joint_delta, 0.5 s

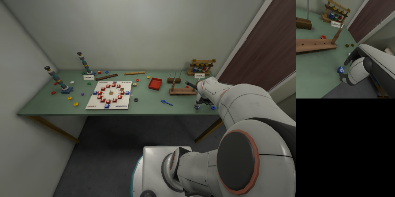R joints 24 -14 138 -45 32 49, 447 -217 832, 0 0 -100, 62 -79 0, 23, tips 21 36 176, 21 97 178, 9 62 105, -14 57 94, -30 55 84. Torso joints 348. Base. Head 0 50. Camera 17 156 1410, 64 0 -77, 0 -100 0

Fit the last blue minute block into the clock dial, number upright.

R500525516454461572495t500503500i500496499m500500500r500500499l500500500 B500500500 E501500
